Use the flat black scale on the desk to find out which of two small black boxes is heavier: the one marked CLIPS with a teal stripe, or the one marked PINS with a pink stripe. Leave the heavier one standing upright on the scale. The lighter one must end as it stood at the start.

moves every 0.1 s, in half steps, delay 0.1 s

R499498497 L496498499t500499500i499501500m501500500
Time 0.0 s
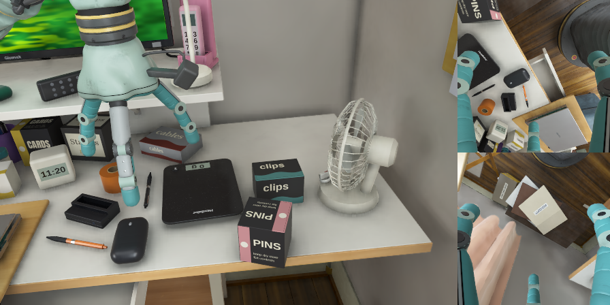C531 R522560258500600500487500599142t500418647i571541647m429541647e517509188 L467560351500600500513500401142t500582647i571459647m429459647e407517383

L499502508t500491500i492505500m508505500
L502510522501496498500t500488500i490506500m510506500
L506516536t500489500i490505500m510506500e514582507
Re500502504 L510526553502490494500t500492500i491505500m509505500e525626507
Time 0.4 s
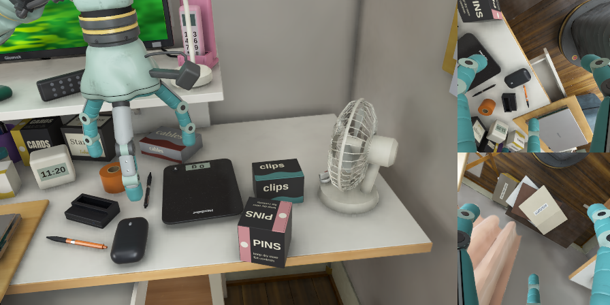C531 R522560258500600500487500599142t500418647i571541647m429541647e517509189 L468560353500600500514500401127t500572647i562464647m438464647e407519383

L514538567503482492500t500494500i491505500m509505500e521632501
L518548579504474489500t500495500i497502500m503502500e500610496
L523556594505466487500t500495500i497502500m503502500e481580493
L529564605508460484500t500501500i494503500m505503500e476560491
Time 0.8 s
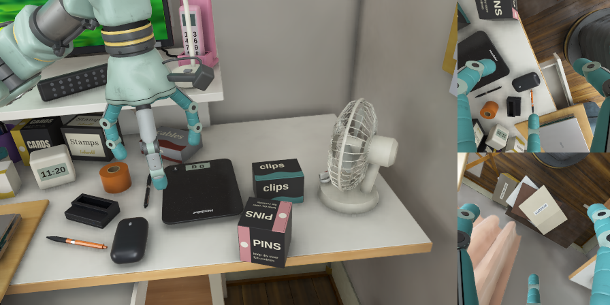C531 R522560258500600500487500599142t500418647i571541647m429541647e517509189 L471567364505600501523500403109t500563647i554469647m446469647e409538384

L541570609509456482500t500489501i478513499m522513499e479542492
R497496497 L554572607510456480500t500497500i499500500m501500500e491526495
L569574596509460482500t500487499i490506499m510506499e509512499
L581572581506466483500t500503499i510494500m490494500e532506501
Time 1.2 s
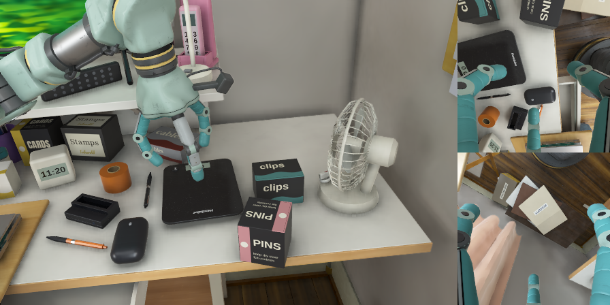C531 R522560258500600500487500599142t500418647i571541647m429541647e517509188 L478578381513599507545500411089t500557647i544475647m456475647e406546382

L584562561505476487500e546502502
L580550543e559504501
L576542530
L579540534
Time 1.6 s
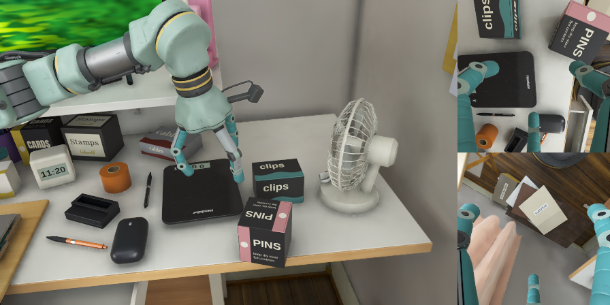C531 R522560258500600500487500599142t500418647i571541647m429541647e517509188 L491589392517598511556499417101t500559647i551471647m449471647e411547383

L591542547e602540484
L597542566e611528482
L594538586e614508480
L575526592e602490483
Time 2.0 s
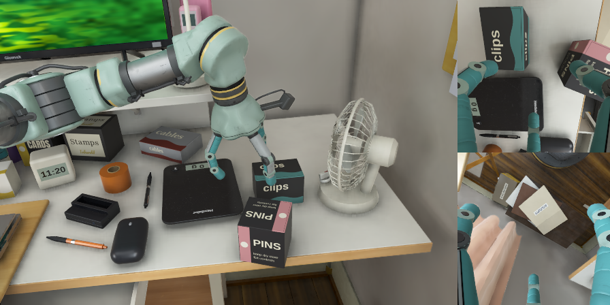C531 R522560258500600500487500599142t500418647i571541647m429541647e517509188 L506596400518598510556499417103t500559647i551470647m449470647e425552381

L552514583503500499500e585482484
L528504562e562484489
L512498536e537490492
Le518494496
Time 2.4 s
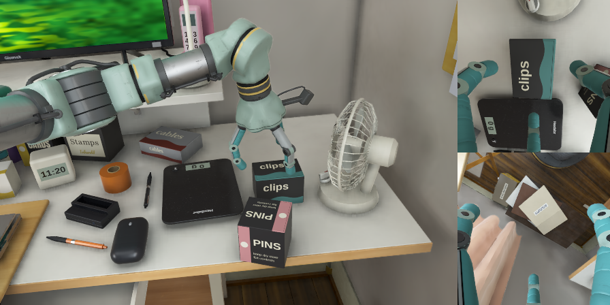C531 R522560258500600500487500599142t500418647i571541647m429541647e517509188 L515600413518598511556499417103t500559647i551470647m449470647e439550378

hold
hold
hold
L498514495t500493500i498502500m503501500
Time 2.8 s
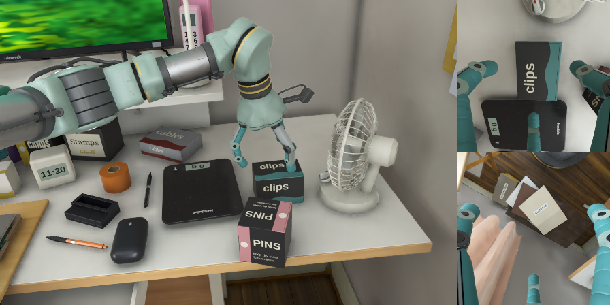C531 R522560258500600500487500599142t500418647i571541647m429541647e517509188 L515599414518598511556499417103t500559647i551470647m449470647e440549378

L496532494t500486500i491506500m509505500
L496556494
L497566497i490505500m509506500
L497564497t500497500i496502500m504502500
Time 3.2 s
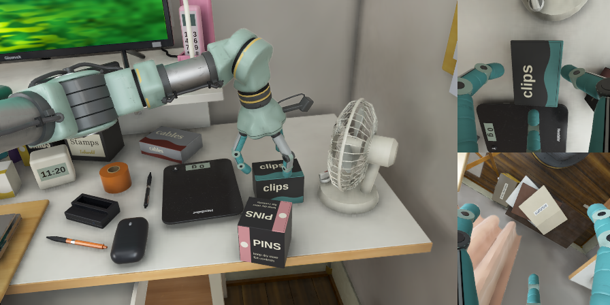C531 R522560258500600500487500599142t500418647i571541647m429541647e517509188 L515604414518598511556499417085t500548647i545475647m455474647e439551378

L497554497t500501500i496502500m504503500
L498536495t500498499i496504499m503502499
Lt500492499i489508498m509505498
Lt500491499i489508498m509505498
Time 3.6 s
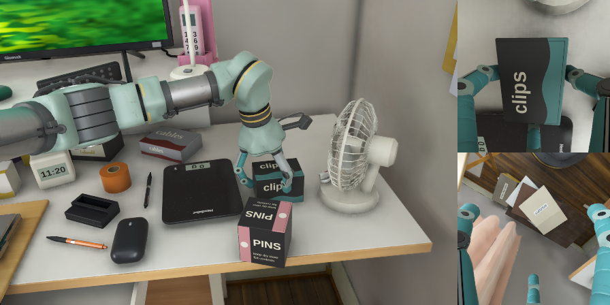C531 R522560258500600500487500599142t500418647i571541647m429541647e517509188 L515613414518598511556499417078t500547647i542475647m460477647e440555377

Lt500490499i488509498m510505499
L499498497t500489499i487510498m510506499
Lt500489498i485511497m511507498
Lt500488498i484512497m512507498
Lt500487498i483513496m513508497
Lt500486498i482514496m515508497
Lt500485497i481515495m516509496
hold
Lt500484497i479516495m517510496
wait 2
L499490497
L499480497
L499462497
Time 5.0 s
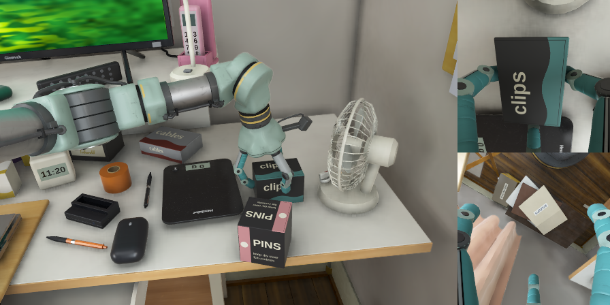C531 R522560258500600500487500599142t500418647i571541647m429541647e517509188 L515614414518598511556499417074t500545646i540476646m463478646e440556377

L496446499
L496442499t500483497i480517495
L497446497
L497462497
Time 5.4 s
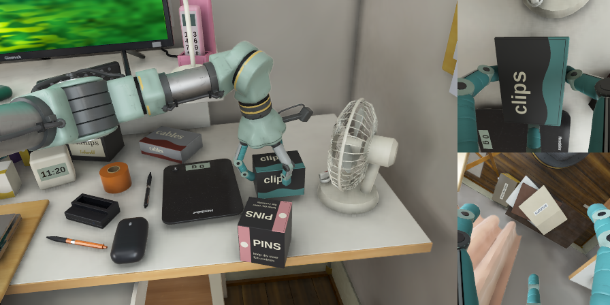C531 R522560258500600500487500599142t500418647i571541647m429541647e517509188 L515608414518598511556499417074t500545646i540476646m463479646e439553378

hold
hold
hold
hold
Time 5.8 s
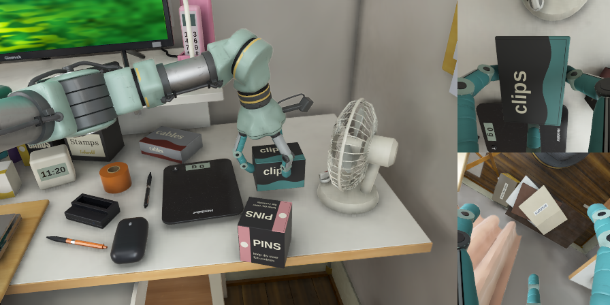C531 R522560258500600500487500599142t500418647i571541647m429541647e517509188 L515604414518598511556499417074t500546647i541477646m463479646e439551378

hold
hold
L498492495
L496490494
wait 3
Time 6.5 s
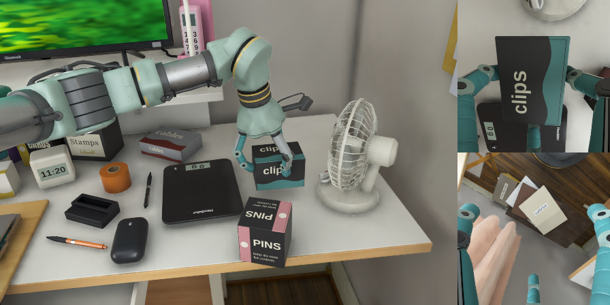C531 R522560258500600500487500599142t500418647i571541647m429541647e517509188 L515603413518598511556499417074t500546647i541477646m463479646e439550378

L495496496
L479496488500496500500
L456496475500492500500
L423496461500484500500e414494519
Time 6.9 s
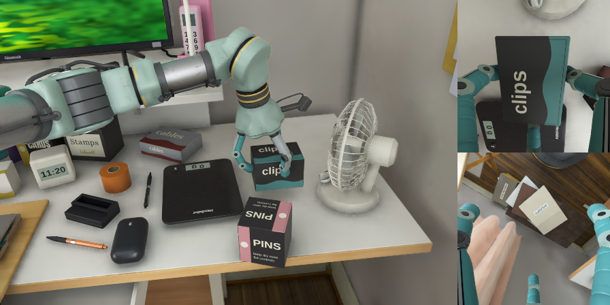C531 R522560258500600500487500599142t500418647i571541647m429541647e517509188 L513603412518598511557499418074t500546647i541477646m463479646e438550379

L396496453500476500500
L377496452500470500500i480517494
L367494457500468500500
L364494469500468500500
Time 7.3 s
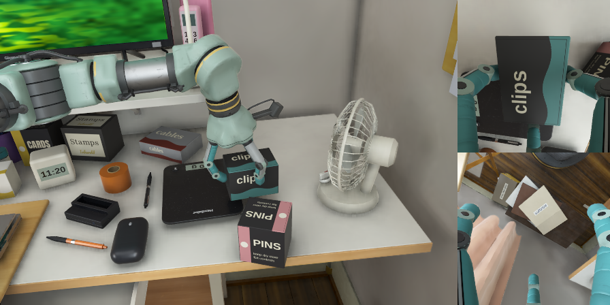C531 R522560258500600500487500599142t500418647i571541647m429541647e517509188 L497604406516598514567500426074t500546647i541477646m464479646e421547382

L368496481500472500500e417332499
R499498497 L389508489498478499500e443368492
L415524494e467418490
L448530498
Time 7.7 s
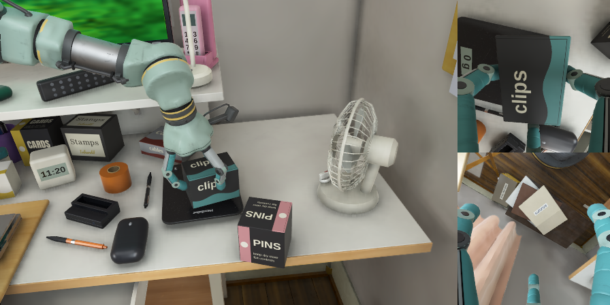C531 R522560258500600500487500599142t500418647i571541647m429541647e517510188 L480604404514598517576500435074t500546647i541477646m464479646e405522383

L472530500
hold
L496508499m515510496
hold
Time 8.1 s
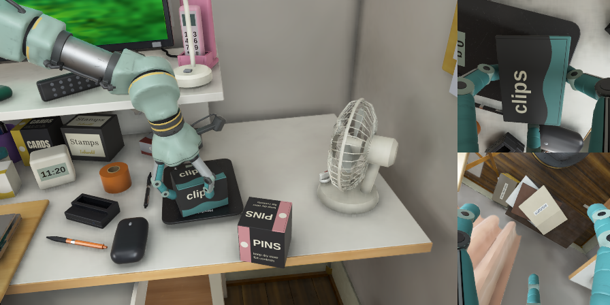C531 R522560258500600500487500599142t500418647i571541647m429541647e517509188 L473609404514598516578499438074t500546647i541477646m464479646e403518383

hold
L497496497
hold
Lt500491499i489509499m507505499
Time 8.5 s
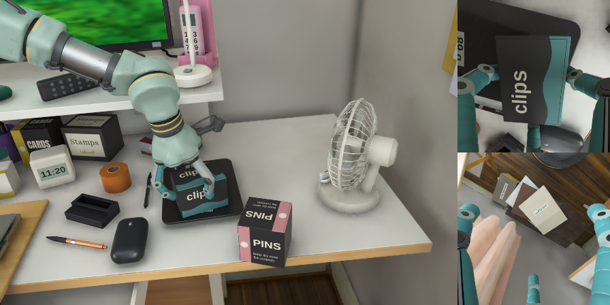C531 R522560258500600500487500599142t500418647i571541647m429541647e517509188 L473609404514598516578499438074t500546647i541477646m464479646e403518383

Lt500501500i500500501m500500501
Lt500501500i501499500m499499500
Lt500502500i502499500m498499500
Lt500503500i503499500m497498500
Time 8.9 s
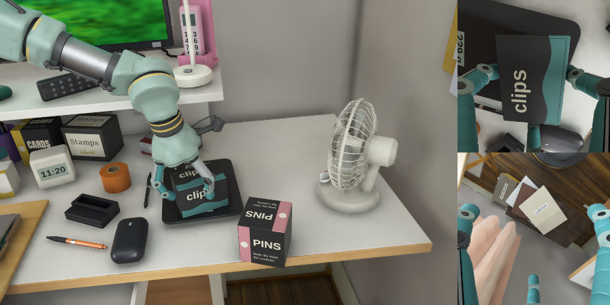C531 R522560258500600500487500599142t500418647i571541647m429541647e517509188 L473609404514598516578499438078t500548647i543475647m462478647e403518383

Lt500508500i506497500m491495500
Lt500509500i508495500m489494500
Li505497500
hold
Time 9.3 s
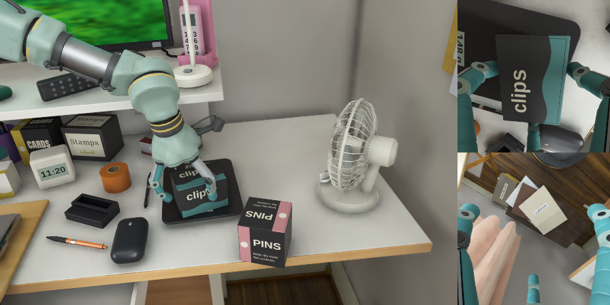C531 R522560258500600500487500599142t500418647i571541647m429541647e517509188 L473609404514598516578499438096t500556647i550472647m453473647e403518383

hold
hold
hold
Lt500490500i494503500m507504500
Lt500486500i491505500m510506500
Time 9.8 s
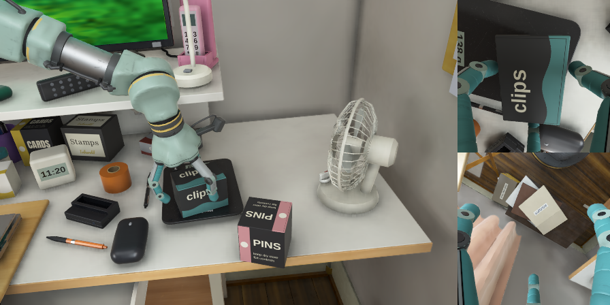C531 R522560258500600500487500599142t500418647i571541647m429541647e517509188 L473609404514598516578499438099t500558647i551471647m451471647e403518383

Li491505500m510506500
Lt500496500i492504500m504503500
Lt500500499i499501500
Lt500494499i492505499m507504499
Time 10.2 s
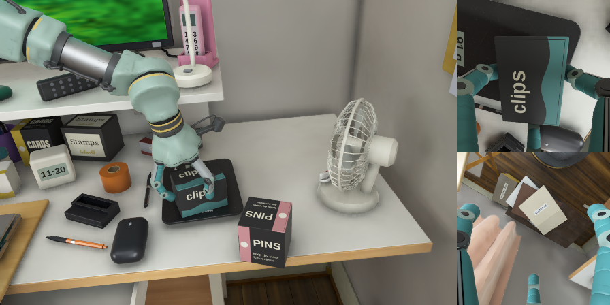C531 R522560258500600500487500599142t500418647i571541647m429541647e517509188 L473609404514598516578499438079t500546647i543475647m460477647e403518383

Lt500487498i485510497m515508497
Lt500483497i480513495m519511495
hold
Li482513496m516510496
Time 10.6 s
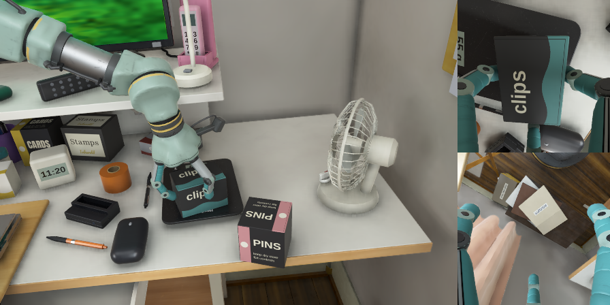C531 R522560258500600500487500599142t500418647i571541647m429541647e517509188 L473609404514598516578499438074t500545647i541475647m463479646e403518383

hold
Li483513496m515509496
Lt500485497i484513496m514508496
hold
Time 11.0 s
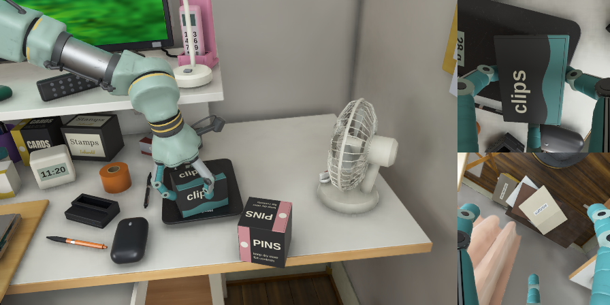C531 R522560258500600500487500599142t500418647i571541647m429541647e517509188 L473609404514598516578499438073t500545646i541476647m464479646e403518383

hold
L498488499t500484497i483514496m515509496
L498478499
L498464499
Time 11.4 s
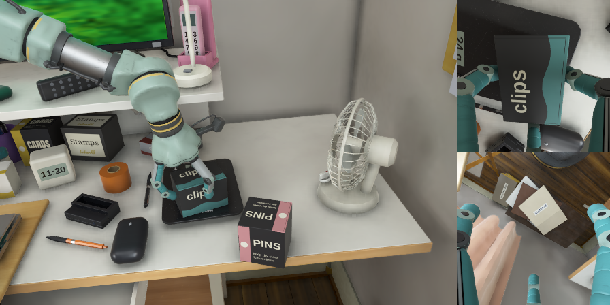C531 R522560258500600500487500599142t500418647i571541647m429541647e517509188 L473609404514598516578499438073t500545646i541476647m464479646e403518383

L499458497
L499464497
hold
hold
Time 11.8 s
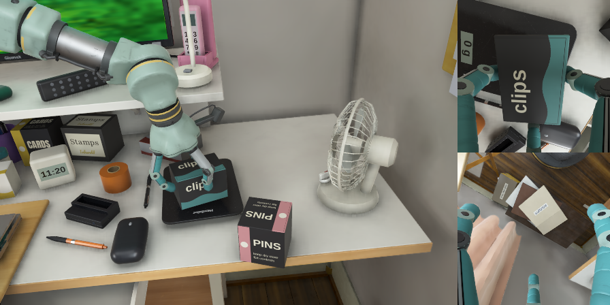C531 R522560258500600500487500599142t500418647i571541647m429541647e517509188 L473604404514598516578499438073t500545646i541476647m464479646e402515382

Li483515496m514510496
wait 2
L497496497
L501496496
L520496497500504500500
L548496497500508500500i484516496
